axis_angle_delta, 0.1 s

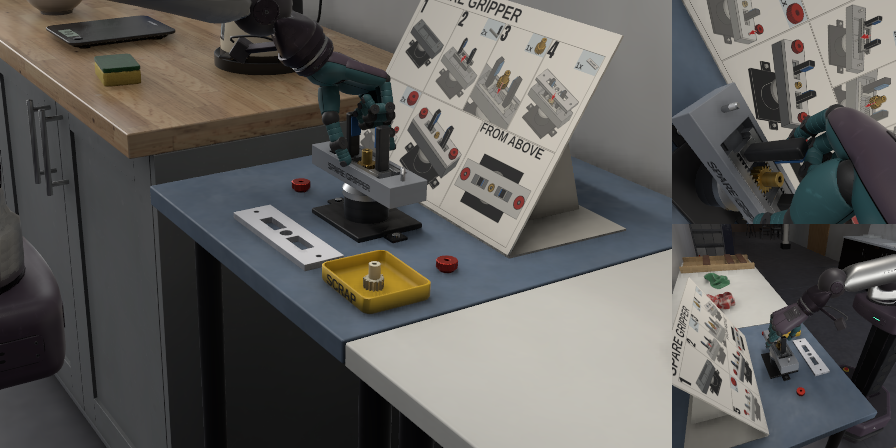R 627 148 102, 10 -39 -91, 98 22 2, 45, tips 15 6 125, 15 88 126, 6 44 72, -10 40 64, -21 39 58. Base. Camera -121 -1021 577, 47 79 -39, 86 -51 1

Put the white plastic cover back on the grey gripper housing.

position: 0.0 0.0 0.1; gripper: 4.6; thumb: 0.0 -0.1 0.0; index: 0.0 0.0 0.0; middle: 0.0 -0.1 0.1; ring: 0.0 0.0 0.2; little: 0.0 0.0 0.1
base: 0.0 0.0 0.0
